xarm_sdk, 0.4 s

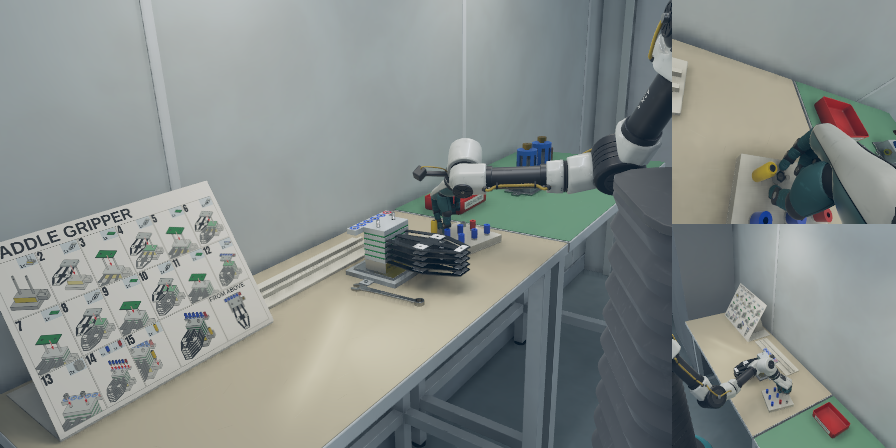R 417 -558 885, -1 0 -100, 38 -92 0, 11, tips 15 29 125, 15 65 125, 7 44 74, -10 40 66, -21 39 59. Base. Camera 383 853 1394, 20 -92 -33, -98 -19 -7
arm.set_servo_cartesian([416.5, -557.7, 884.9, -179.8, 0.2, 22.6])
arm.set_gripper_position(96)
arm.move_thumb(14.7, 28.6, 124.5)
arm.move_index(15.0, 65.0, 125.2)
arm.move_middle(6.5, 44.0, 74.4)
arm.move_ring(-9.9, 40.4, 65.8)
arm.move_little(-21.4, 39.2, 59.4)
base.move(0.0, 0.0, 0.0)

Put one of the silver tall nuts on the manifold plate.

arm.set_servo_cartesian([416.4, -557.5, 883.5, -179.6, 0.3, 22.5])
arm.set_gripper_position(0)
arm.move_thumb(14.7, 37.3, 124.6)
arm.move_index(15.2, 58.1, 125.5)
arm.move_middle(5.7, 43.8, 74.0)
arm.move_ring(-10.3, 40.5, 65.3)
arm.move_little(-21.1, 39.2, 59.5)
base.move(-0.2, 0.1, 0.0)
